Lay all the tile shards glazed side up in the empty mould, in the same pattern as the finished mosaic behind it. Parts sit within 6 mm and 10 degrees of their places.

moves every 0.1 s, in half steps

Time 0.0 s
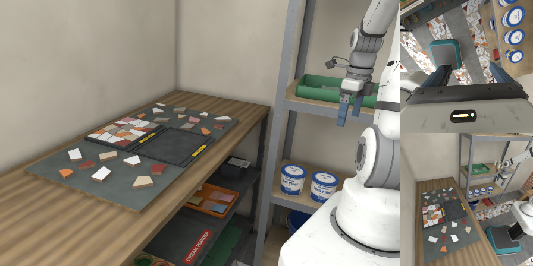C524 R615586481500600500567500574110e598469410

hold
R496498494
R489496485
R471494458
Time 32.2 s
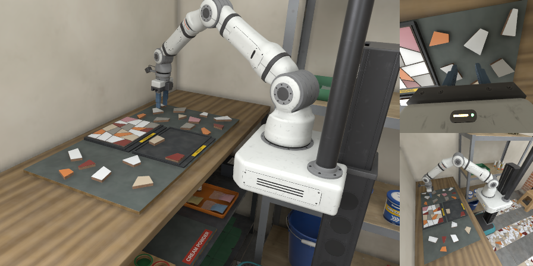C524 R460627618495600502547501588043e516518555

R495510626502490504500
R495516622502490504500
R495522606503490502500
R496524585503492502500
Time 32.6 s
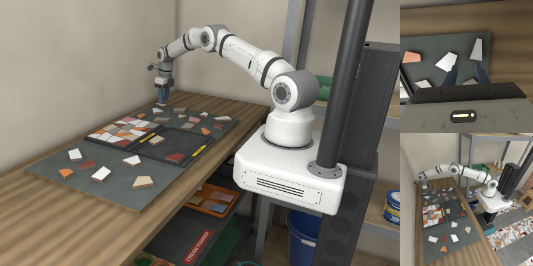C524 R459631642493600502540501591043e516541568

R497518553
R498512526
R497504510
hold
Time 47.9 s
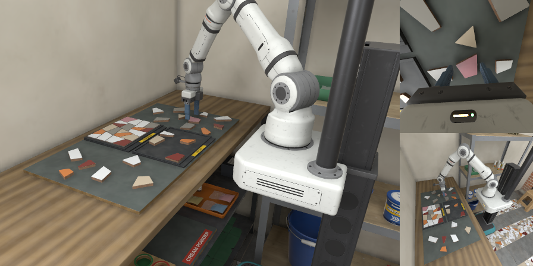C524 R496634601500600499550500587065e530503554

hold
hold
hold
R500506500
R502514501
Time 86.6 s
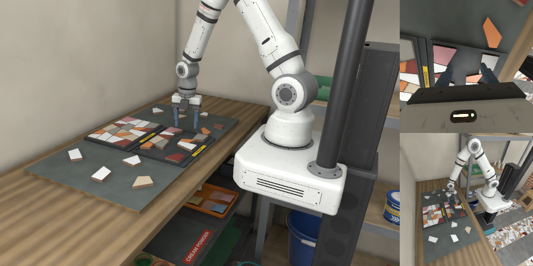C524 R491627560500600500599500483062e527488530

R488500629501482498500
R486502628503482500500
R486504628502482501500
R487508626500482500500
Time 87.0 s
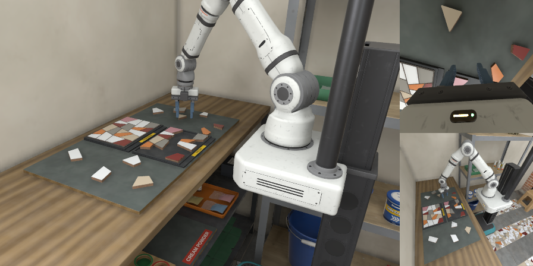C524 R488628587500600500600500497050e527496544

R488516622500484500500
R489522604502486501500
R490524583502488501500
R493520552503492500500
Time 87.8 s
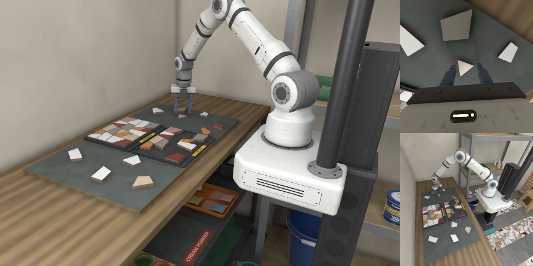C524 R485634613500600500600500509050e525511558

hold
hold
R500506500
R498514499
R498518499
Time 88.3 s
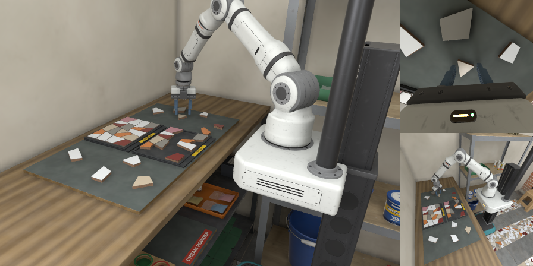C524 R485636613500600500600500509050e525512559

R500514500
R500508500
R500504500500498500485
hold
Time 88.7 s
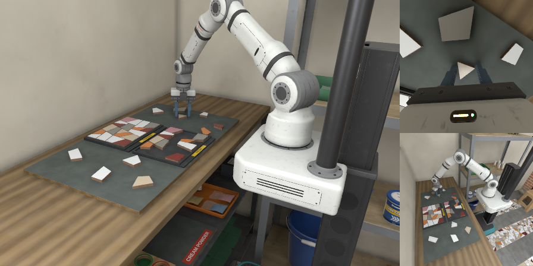C524 R485638613500600500600500510043e524513559

R500500500500500500500
hold
R501496498500500500493
R501488498
R501476496500498500500
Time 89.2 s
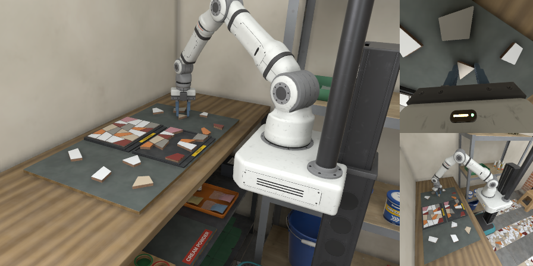C524 R485637613500600500600500509038e524513559

R499462482500488500500
R496452459500476500500
R491456426500456500500
R489468399500440500500
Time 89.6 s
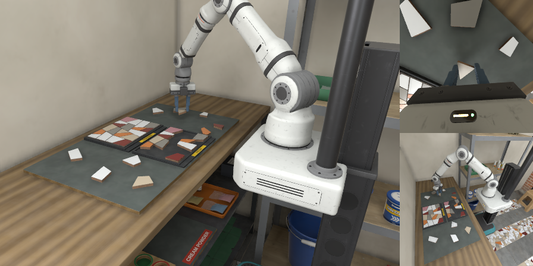C524 R484628604500600500596500527038e526504552

R488482380498428499500
R489494376498424499500
R487500375498424499500
R487500375500426500500
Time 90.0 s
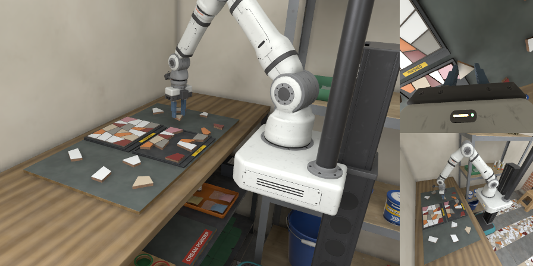C524 R481626579500600500569500573038e524494539

R486500376500426500500
R487502375498424499500
R487508378498424499500
R487514382497428500500
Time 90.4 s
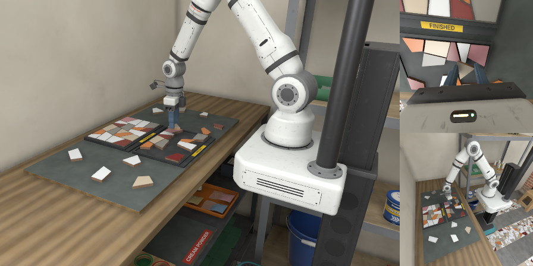C524 R479627552501600500520500598038e520489525

R490518397497438500500
R492520418500452500500
R494516448500470500500
R498512473499484502500
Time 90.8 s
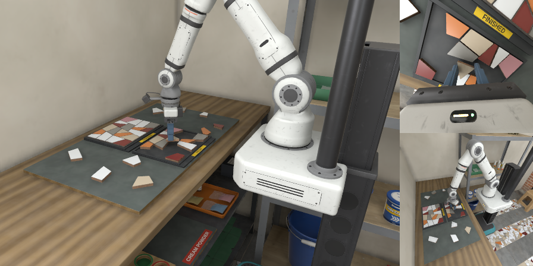C524 R477631535501600500484500599038e516489517

R499506492497494500500
hold
R500500500500500500500
hold
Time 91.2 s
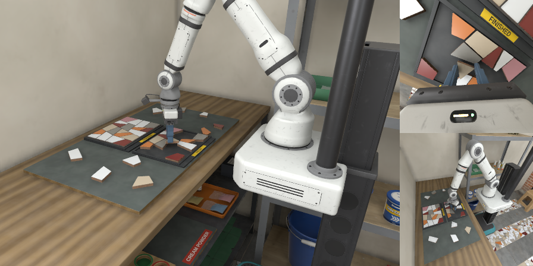C524 R477632534500600499481501598038e515490517

hold
hold
hold
R500504500
R500508500
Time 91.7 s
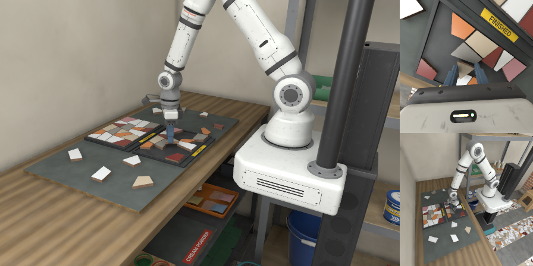C524 R477632534500600499481501598038e515490517

R500512500
R502514501
R502512501
R500506500
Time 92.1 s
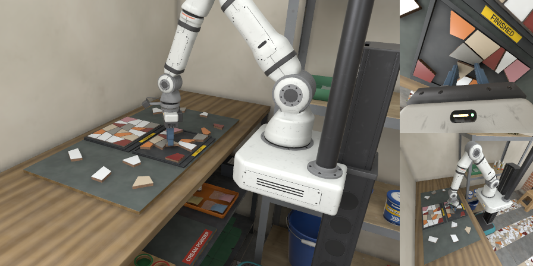C524 R477635534500600499481501598038e513492518

hold
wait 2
R500500500500500500510
R500500500500500500506
hold
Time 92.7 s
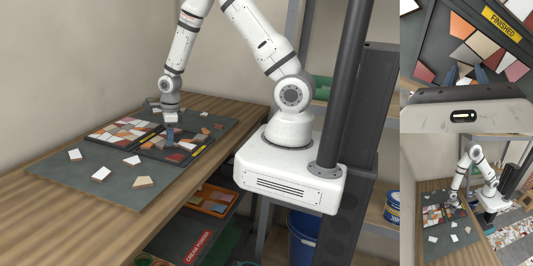C524 R477635534500600499481501598045e513492518

hold
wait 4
R501492498
R500482503
R498474516500498500500
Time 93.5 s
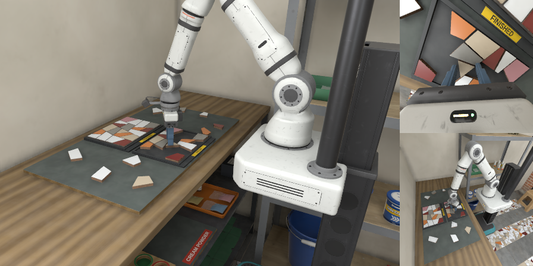C524 R477633534500600499481501598044e514491517

R492470534500496500500
R484472568500494500500
R475478599500492500525
R470490623500490500500
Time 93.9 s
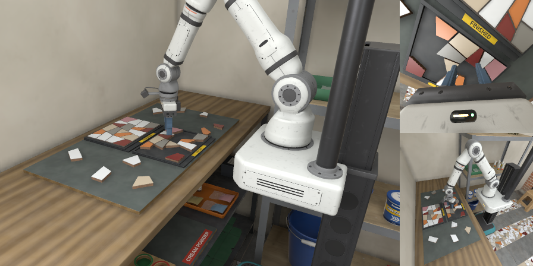C524 R474628547500600499477501597044e517490523

R468498631501488498500
R468500634503488500500
R468498634502490501500
R470500633502490501500
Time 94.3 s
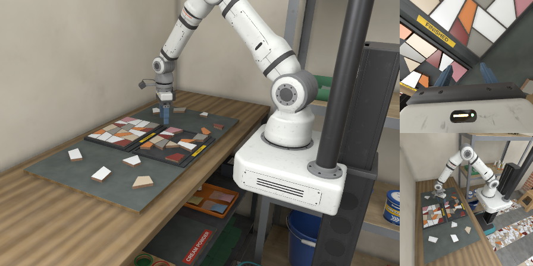C524 R467627575500600499469501595069e516499537

R467500633500488500500
R467502633500488500500
R467504633502490501500
R469510630502490501500
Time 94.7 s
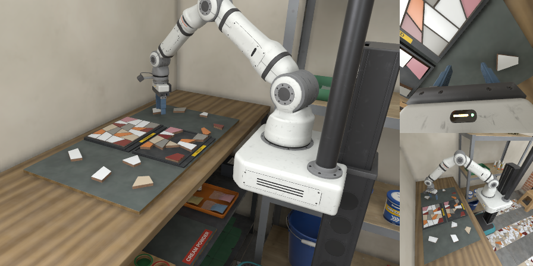C524 R461628600501600499462502592069e514514551

R470516625502490501500
R472524609502490501500
R476526587502492501500
R486520555
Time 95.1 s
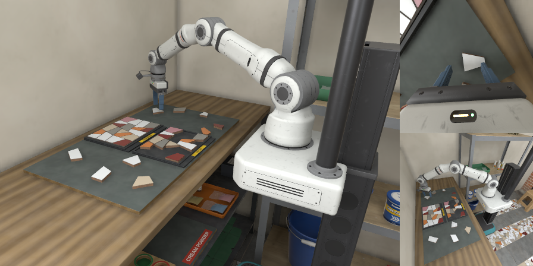C524 R455631624500600499455501589069e511537563

R492514527
hold
R499502502
R500500500
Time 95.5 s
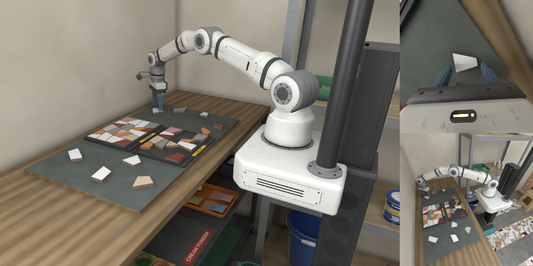C524 R453634630500600499454501589069e511543564

hold
hold
R500506500
R500514500
R500518500
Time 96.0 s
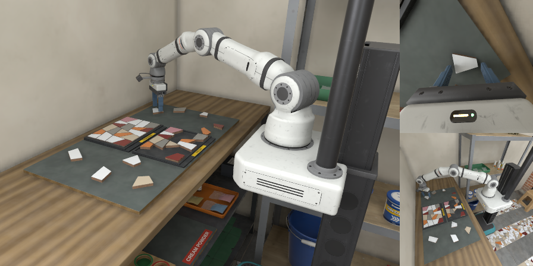C524 R453635630500600499454501589069e511544564

R500516500
R500508500
R500502500500500500485
R500500500
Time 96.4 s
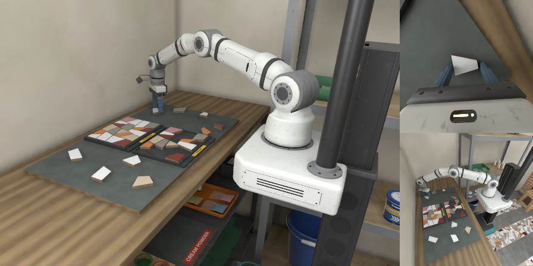C524 R453638630500600499454501589062e510545565

hold
hold
R500498500500500500493
R500488500
R502476497
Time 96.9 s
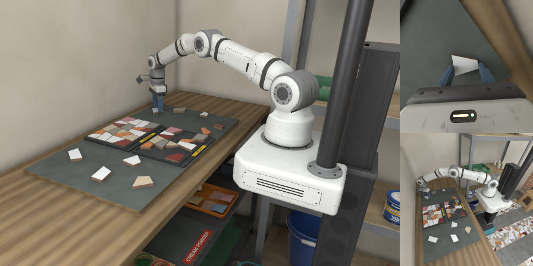C524 R453637630500600499454501589059e510545565

R509460482500506500500
R518452463500516500500
R532454434500528500500
R546466407500538500500
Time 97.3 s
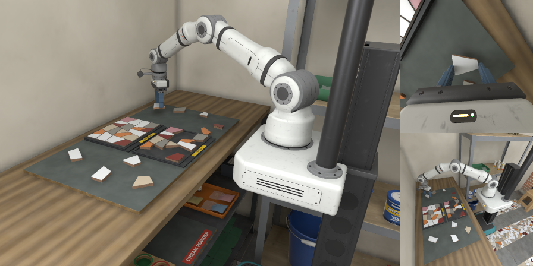C524 R457629622500600500465500594059e513529560

R553480390500546500500
R556492387498548499500
R557500388497548498500
R556502387498548499500
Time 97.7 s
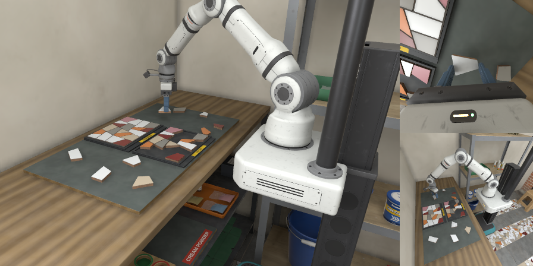C524 R467626602499600500494500600059e518507548

R557502385498548499500
R557504385498548499500
R556510390498548499500
R554516393498546499500
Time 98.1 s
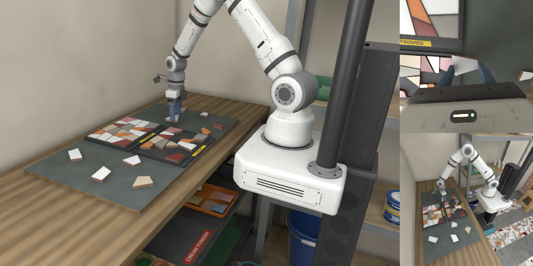C524 R480627576500600500533500594059e523494537

R546518407498540499500
R536518427499530502500
R522516454499520502500
R513512477498510499500
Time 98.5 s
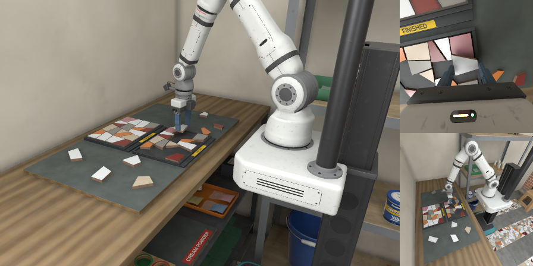C524 R488630561500600500553500585059e523490532

R504506491498504499500
hold
hold
hold
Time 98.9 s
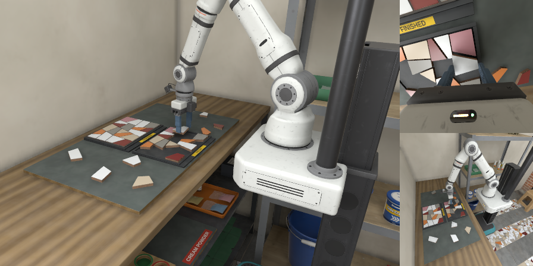C524 R489632559500600499555500583059e523491532

hold
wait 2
R500504500
R500510500
R500516500499500502500
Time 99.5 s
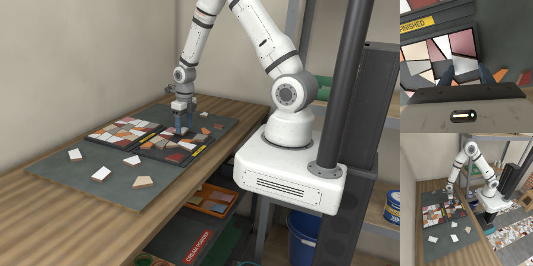C524 R489633559500600499555500583059e522491532

R500518500
R500514500
R500508500500500500510
R500502500500500500505
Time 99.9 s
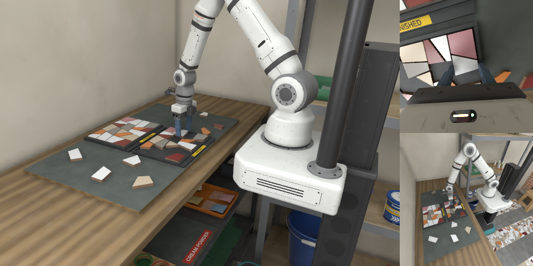C524 R489636559499600499555501583062e521493534

hold
R500500500
hold
hold
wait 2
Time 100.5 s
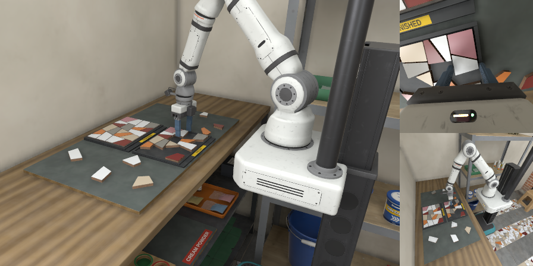C524 R489636559499600499555501583064e521493534

R500492500
R500482503
R505472514500498500500
R511468531500496500500
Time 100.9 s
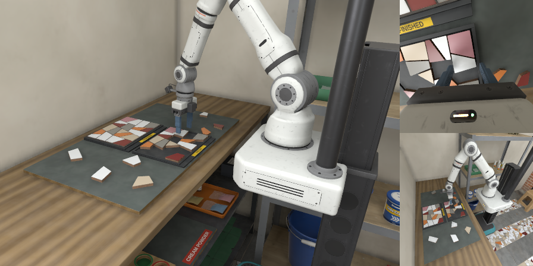C524 R489632560499600499555501584064e523491533

R522470564500494500500
R531478594501492498487
R537488613501490498500
R539496620500488500500
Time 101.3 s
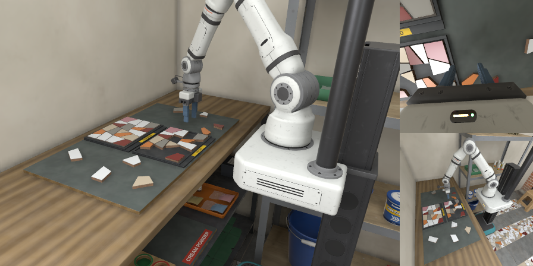C524 R495628581500600499549501587051e530491540

R540500623500488500500
R541504624501490498500
R540510623503490500500
R538516619503490500500
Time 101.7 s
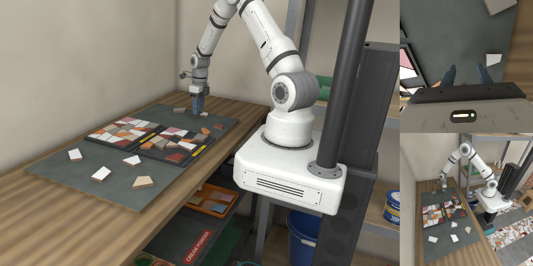C524 R504629607500600499542501591051e535499553

R533520603503490500500
R524522581501492498500
R515518549
R508512526502498501500
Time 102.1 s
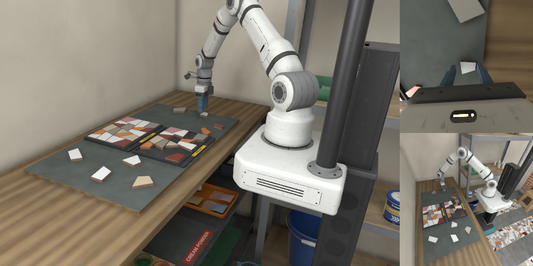C524 R508633622500600499538501593051e538508563

R503506510
hold
R500500500
hold
hold
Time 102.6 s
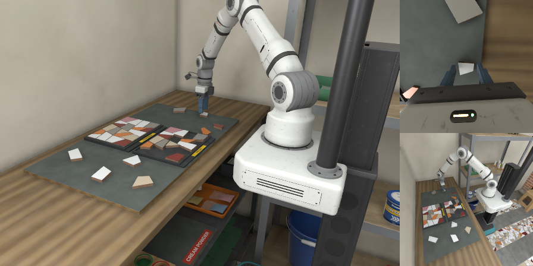C524 R509634622500600500537501593051e538509564

R500508500
R500516500
R500518500
R499514502
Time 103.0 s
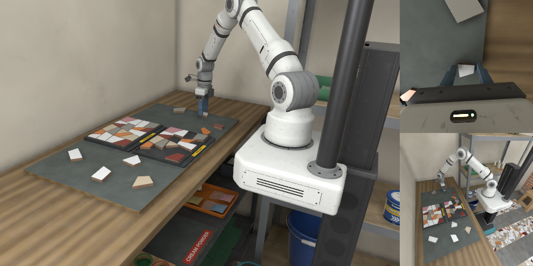C524 R509637622500600500537501593051e538510565

R500508500
R500504500500500500485
hold
hold
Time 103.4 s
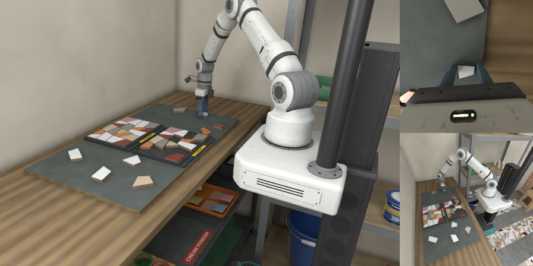C524 R508638622500600500537501593050e537511565

hold
hold
R500500500500500500493
R500498500
R501488498
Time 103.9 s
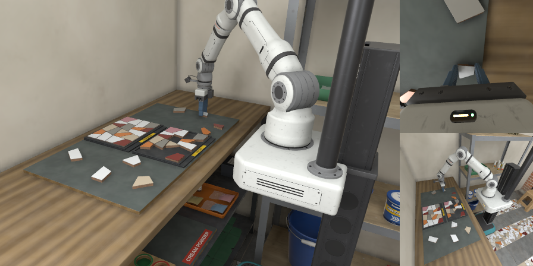C524 R508638623500600500537501593040e537511565

R500476497500498500500
R492460484500492500500
R479452464500484500500
R464456432500470500500
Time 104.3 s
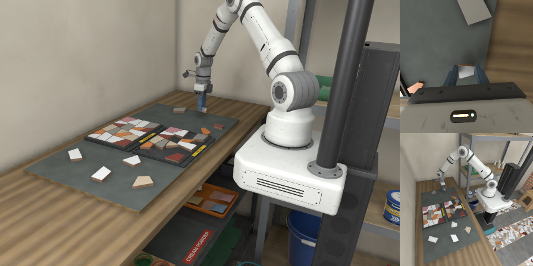C524 R506629617500600500529500596040e538505561

R452468408498458499500
R444484395498452499500
R442494391500452500500
R441500390500450500500
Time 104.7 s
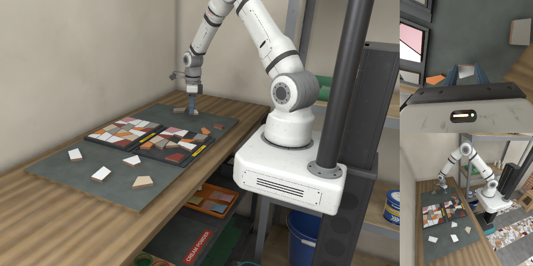C524 R494626595500600500495500600040e532497549

R441500390500450500500
R441500390498450499500
R441498390499450502500
R441500390499450502500
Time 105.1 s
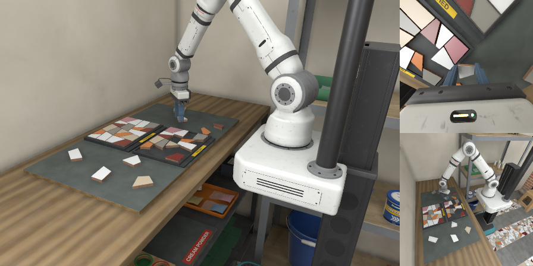C524 R482626572500600500459500591040e524493537

R441500390500450500500
R441500390498450499500
R441500390497450500500
R442500391497450500500
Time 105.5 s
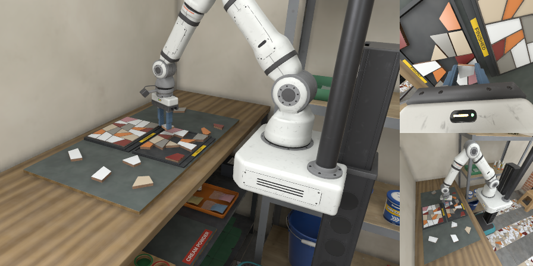C524 R469626548501600500429501570040e517491524

R442502391500452500500
R441508390500452500500
R443514394499452502500
R451518410497458500500
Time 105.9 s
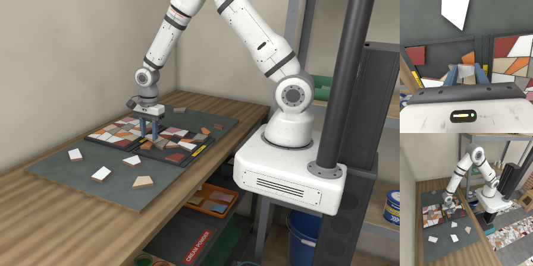C524 R457628526501600500409501541040e509493512

R460520430499468502500
R475516456499480502500
R487512478500490500500
R496504492500496500500
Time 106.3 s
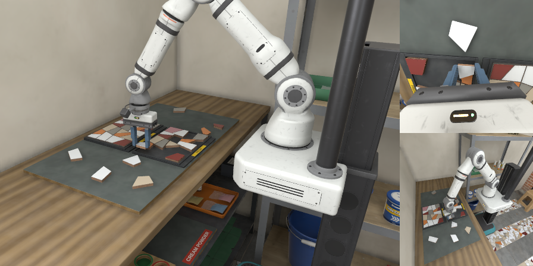C524 R452632518501600500404501529040e504496506

hold
hold
hold
hold
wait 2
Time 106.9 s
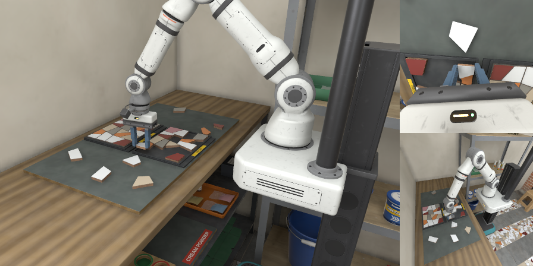C524 R453632517501600500404501528040e504496506

R500504500
R500510500500502500500
R500516500
R500520500
